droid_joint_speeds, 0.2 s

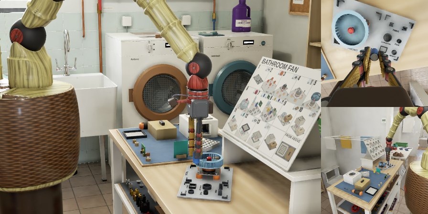R joints 63 38 30 72 1 40 -34, 334 -586 119, 0 1 -100, -50 -87 -1, 20. Torso joints 396. Base. Camera -640 -1631 616, 60 76 -24, 78 -62 0

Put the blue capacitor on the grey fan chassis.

[0.11, 0.49, -0.17, -0.48, 0.00, 0.16, -0.11, 0.92, 0.000, 0.000, 0.000, 0.00]
